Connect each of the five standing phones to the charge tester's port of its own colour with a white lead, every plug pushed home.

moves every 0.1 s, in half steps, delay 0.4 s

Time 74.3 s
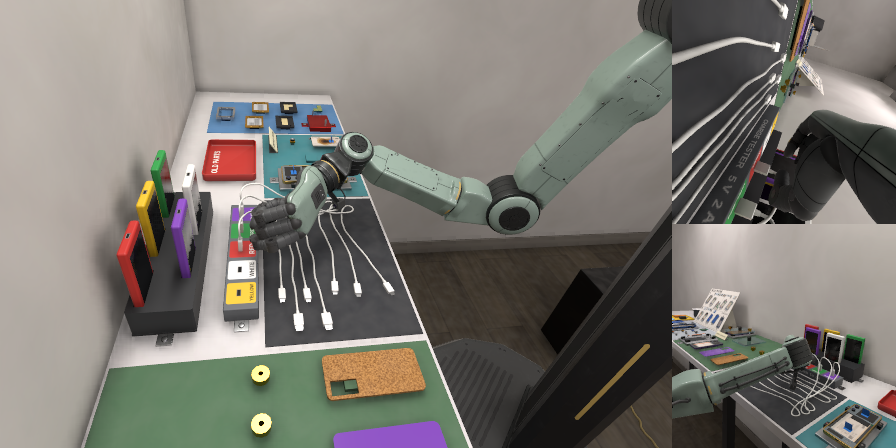C537 R472612389408537484513491401011t522535629i523578631m508552589r486548580e602608416

R524484483476530463500
R522484482476528463500
R524488481476528463500
R522492479476532463500
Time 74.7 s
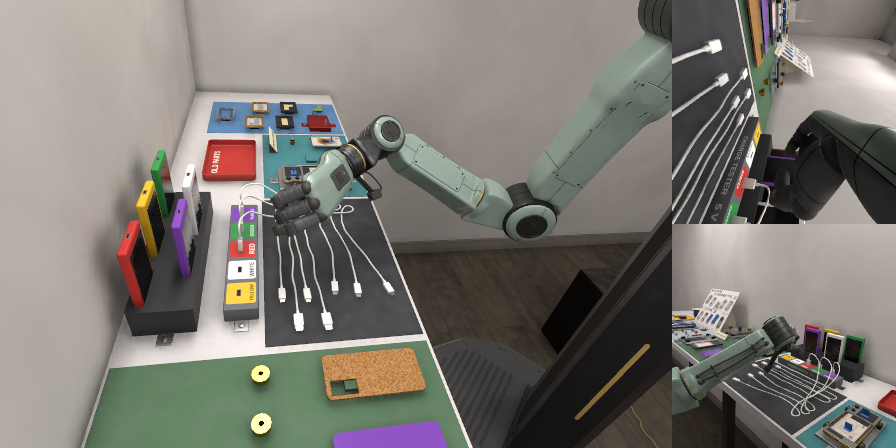C537 R481606388418557495489476404011t522535629i523578631m508553589r486548580e608610413

R520496475476532460500
R521498471473532457500
R523500469473534457500
R525504466473536454500
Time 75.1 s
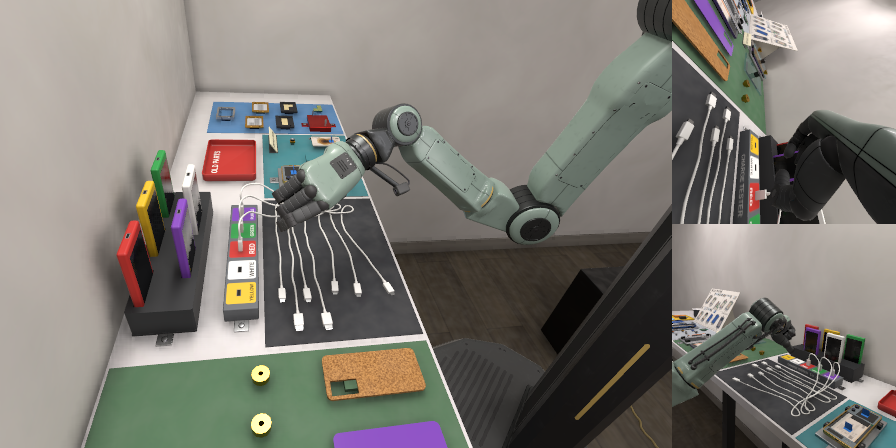C537 R488604383440580500456466417011t522535629i523578631m508553589r486548580e607610411

R526510462471536453500
R526516459471536453500
R526524456471538453500
R527536452471538453500
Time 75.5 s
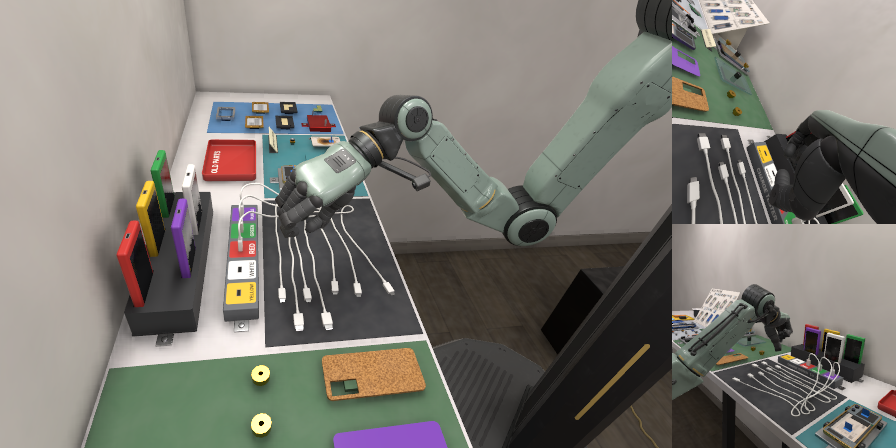C537 R494604377464593495430470436011t522535629i523578631m508553589r486548580e602608409

R527550452475532461500
R524568455482522472500
R518570466488512483500
R510558482
